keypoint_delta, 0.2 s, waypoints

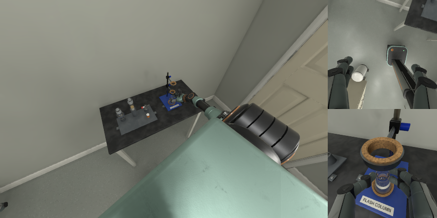R 76 718 667, -59 58 57, 68 -3 74, 27, tips 0 -22 145, 12 22 146, -12 22 146. L -418 315 -77, 0 100 0, 78 0 63, 126, tips 0 75 145, 12 -74 147, -12 -74 147. Base. Camera 799, 0 80 60, 100 0 0

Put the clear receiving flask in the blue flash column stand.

R500499500484502482517500518t500483500i500516500m500516500 L500500500500500500500500500
